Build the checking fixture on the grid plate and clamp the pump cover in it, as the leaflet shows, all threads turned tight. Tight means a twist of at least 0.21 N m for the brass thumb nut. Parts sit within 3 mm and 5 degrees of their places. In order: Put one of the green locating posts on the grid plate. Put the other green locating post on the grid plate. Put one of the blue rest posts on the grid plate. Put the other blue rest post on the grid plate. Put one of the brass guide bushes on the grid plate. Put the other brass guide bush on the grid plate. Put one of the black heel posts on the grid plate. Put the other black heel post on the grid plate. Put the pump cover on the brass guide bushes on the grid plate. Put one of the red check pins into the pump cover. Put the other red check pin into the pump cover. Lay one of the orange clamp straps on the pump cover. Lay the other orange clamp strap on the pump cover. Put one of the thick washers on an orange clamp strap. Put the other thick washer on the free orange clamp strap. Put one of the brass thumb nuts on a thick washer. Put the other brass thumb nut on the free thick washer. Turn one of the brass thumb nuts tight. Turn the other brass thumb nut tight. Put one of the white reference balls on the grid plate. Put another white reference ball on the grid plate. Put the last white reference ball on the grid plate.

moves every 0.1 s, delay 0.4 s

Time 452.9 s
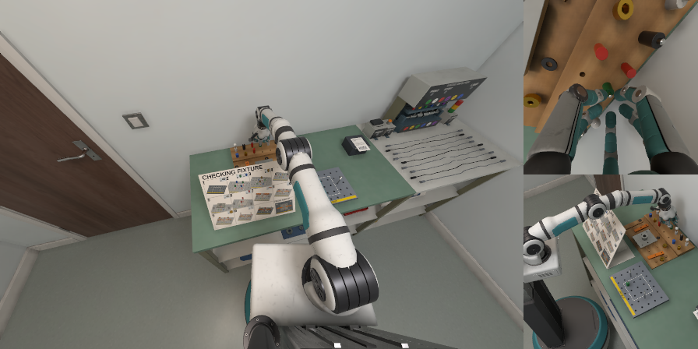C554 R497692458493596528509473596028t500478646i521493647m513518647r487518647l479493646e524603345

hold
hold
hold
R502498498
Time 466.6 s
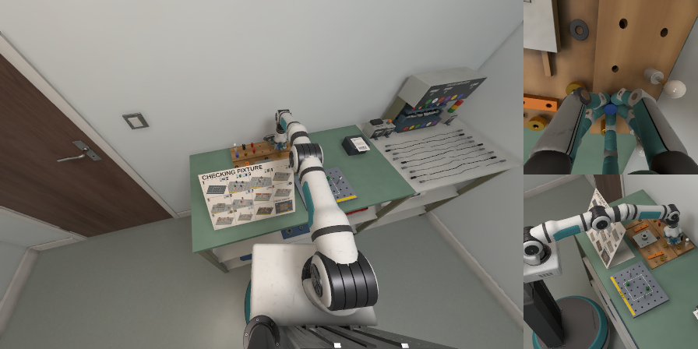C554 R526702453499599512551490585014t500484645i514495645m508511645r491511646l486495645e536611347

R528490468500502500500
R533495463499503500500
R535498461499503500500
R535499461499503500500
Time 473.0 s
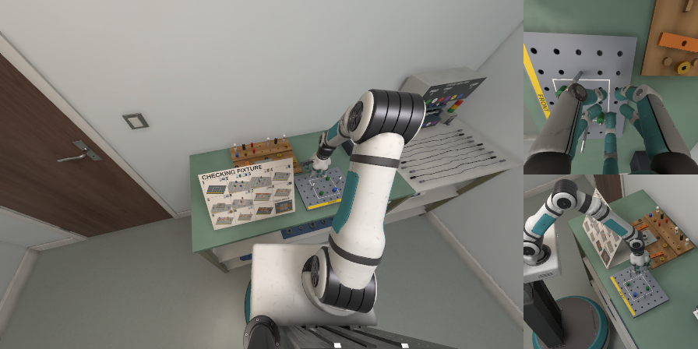C554 R568689392501600508560493580030t500477646i522493647m514519647r487518647l478493647e555551320

R450500519502490500500
R449500518501490501500
R449500517501489501500
R449500516501488501500
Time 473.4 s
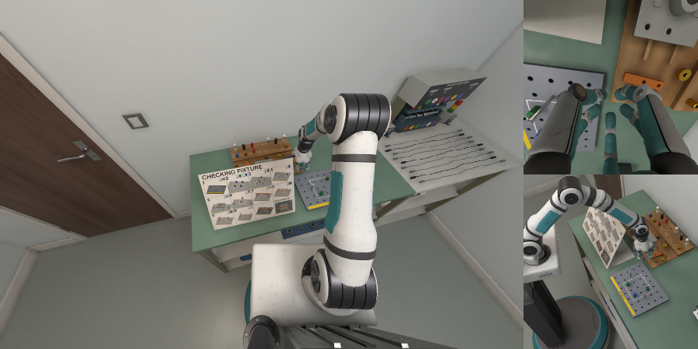C554 R546689403499600508549493587030t500477646i522493647m514519647r487518647l478493647e545556325

R449500515502488501500
R449500515502489500500
R448499516502490500500
R448499516501490501500
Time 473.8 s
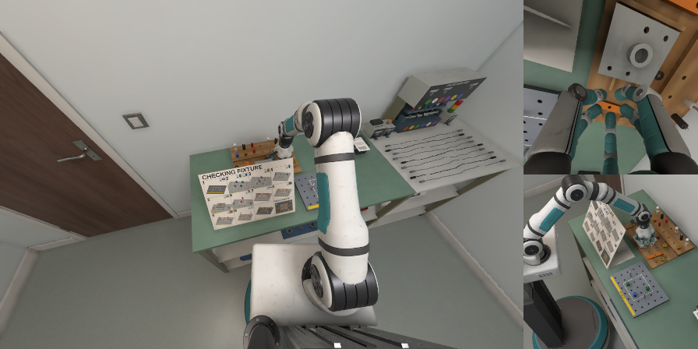C554 R524690412498600509535492593030t500477646i522493647m514519647r487518647l478493647e535561329

R449500517501491501500
R450500518502492500500
R450500519502492500500
R451501518501493501500
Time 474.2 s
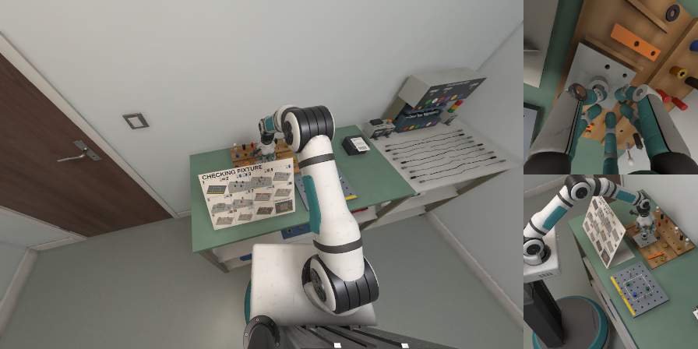C554 R500690419497599511519490598030t500477646i522493647m514519647r487518647l478493647e524568332

R458504517501495501500
R464507516501496500500
R474509511501497500500
R485511506501497501500
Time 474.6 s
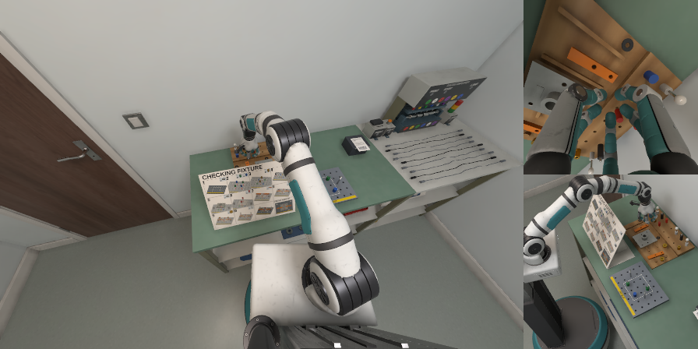C554 R478690428496599512505488599030t500477646i522493647m514519647r487518647l478493647e514581336

R494506503
hold
R501498499
hold
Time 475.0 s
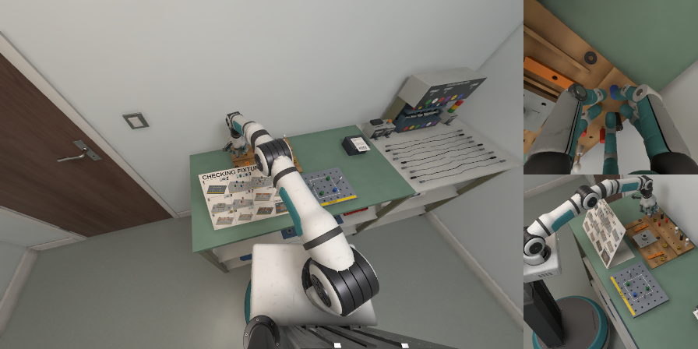C554 R462694434495599512499488599030t500477646i522493647m514519647r487518647l478493647e507602338

hold
R502504499
R502511500
R502514500
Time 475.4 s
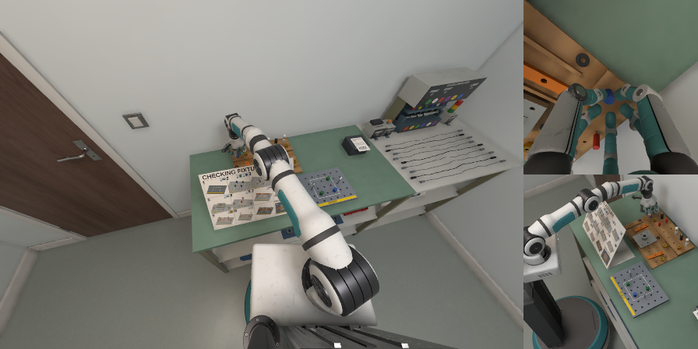C554 R460696436494599512497488599030t500477646i522493647m514519647r487518647l478493647e506606339

R502511499
R502506498
hold
hold
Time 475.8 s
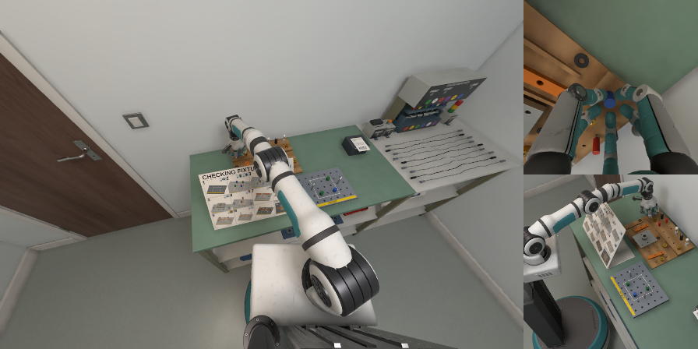C554 R460700436494599512497488599030t500477646i522493647m514519647r487518647l478493647e506609339

Rm499499500r501499500l501500500
Rt500503500i496501500m497496500r503497500l504501500
Rt500504500i495501500r503496500l505501500
Rt500504500m497495500r503496500l505502500
Rt500504501i495502500m497496500r502496500l505501500
Rt500501500i499501499m499498499r501498499l502501499
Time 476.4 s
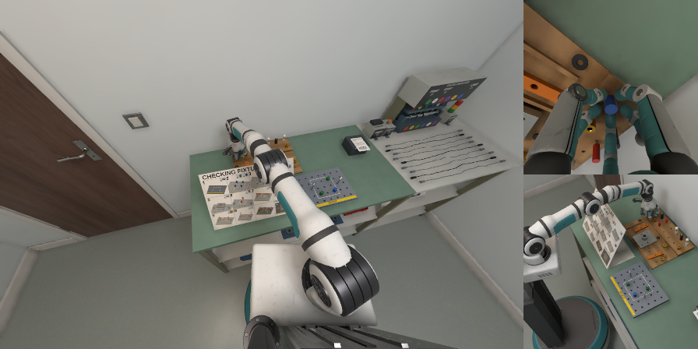C554 R460702436494599512497487599030t500477646i522493647m514519647r487518647l478493647e506612339

Rt500508496i489504494m493490493r507490493l512504493
Rt500514491i480507487m487482486r513483486l521507486
Rt500518489i474508483m484478482r516479483l526508482
R501491499t500522485i469510476m481474476r519475477l531510476
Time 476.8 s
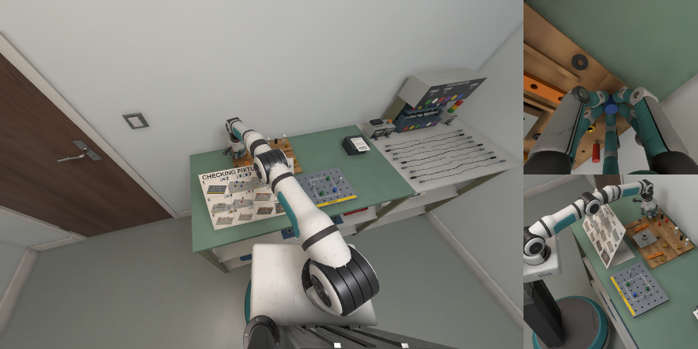C554 R460702436494599512497487599020t500481647i518494647m510514647r490514647l483495647e506612339

R502482499t500522485m481474475r519475476l531510475
R510477495i469511476
R521477490500501500500t500522485
R532479486i469511475
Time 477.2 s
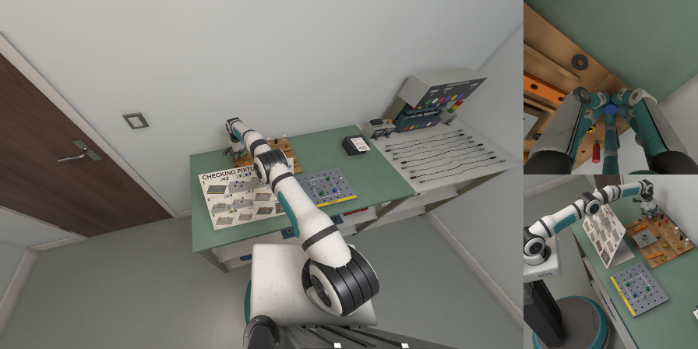C554 R460702436494599512497487599014t500484645i515495645m509511645r492511645l486495645e506612339

R541485482500501500500
R547490481500501500500
R550494482499501500500
R551497483499502500500
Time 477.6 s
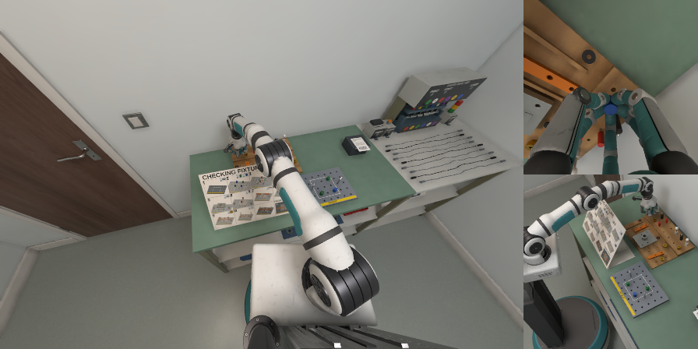C554 R464694434494599513498487599013t500484645i514495645m508511645r492511645l486496645e509598338

R550499484
R550499485499502499500
R551499486499502499500l532509475
R551499487499502499500
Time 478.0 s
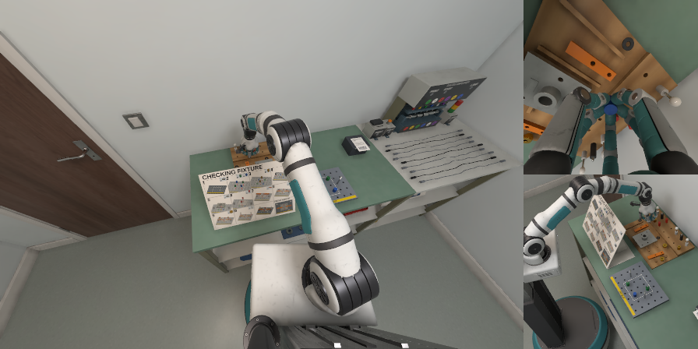C554 R481690428494599513499487599013t500484645i514495645m508511645r492511645l486496645e517578335

R551500487499502500500
R551500488500502500500
R551500487499503499500
R551499486499503499500
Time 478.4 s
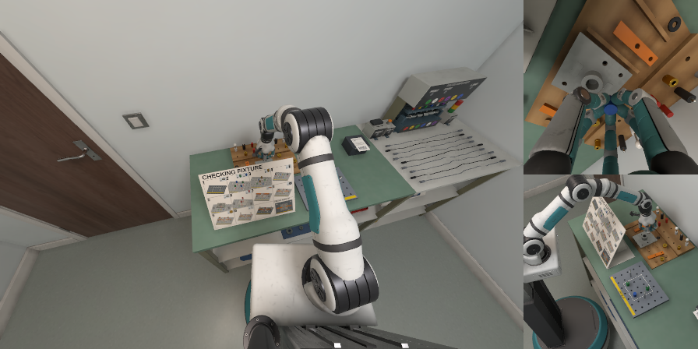C554 R505690421495599512502488599013t500484645i514495645m508511645r492511645l486496645e527568332

R550500483499503499500
R549500481500503500500
R547500478500503500500
R546499475499502499500
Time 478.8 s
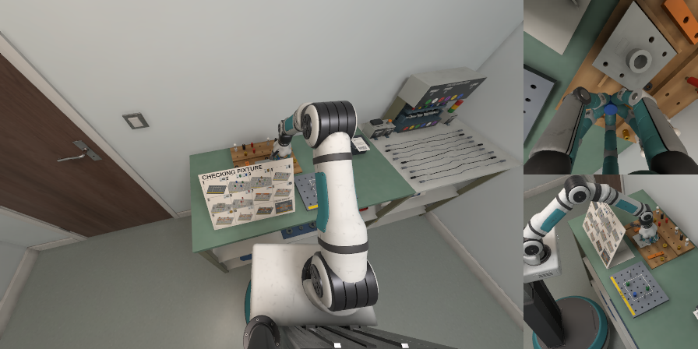C554 R527691416495599511506489599013t500484645i514495645m508511645r492511645l486496645e537563330

R544500471499502499500
R542501468
R540502467499502500500
R535505469
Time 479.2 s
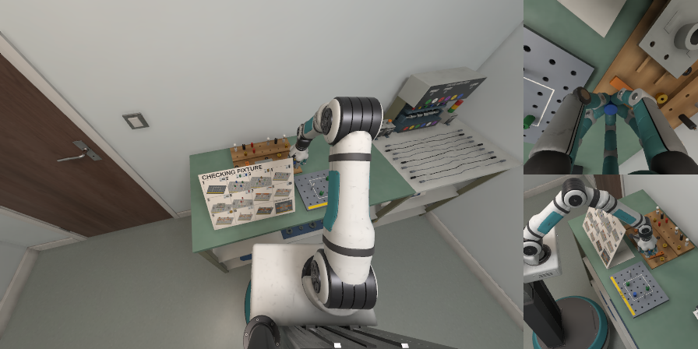C554 R548691407496599511510489599013t500484645i514495645m508511645r492511645l486496645e547558327

R527510475500501499500
R518514482
R508515491m481475476r518475477l532508475
R502512497
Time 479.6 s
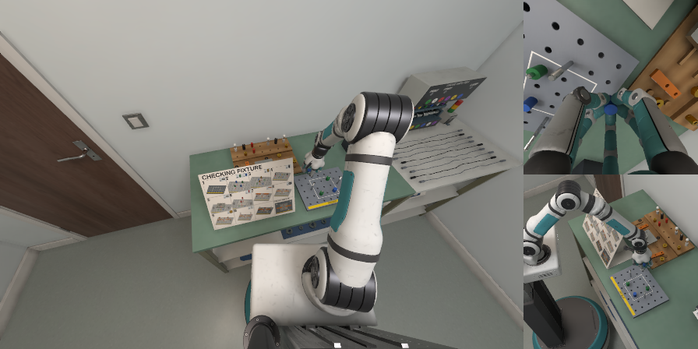C554 R564692396497599510512490599013t500484645i514495645m508511645r492511645l486496645e556553321

hold
hold
hold
hold
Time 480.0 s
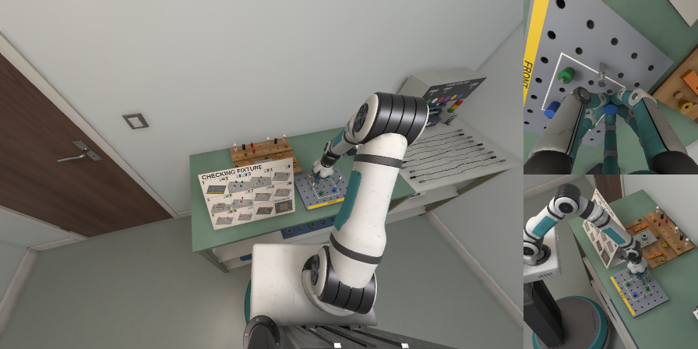C554 R575698387497599510514490599013t500484645i514495645m508511645r492511645l486495645e560554321

hold
R500499500
R499500500
hold
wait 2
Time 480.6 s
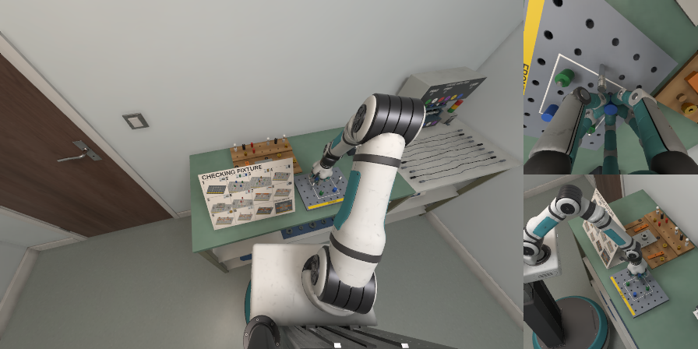C554 R575699387497599510514490599013t500484645i514495645m508511645r492511645l486495645e561555322

R500500499
R500502500
R500504500500500499500
R501504499
R501504499
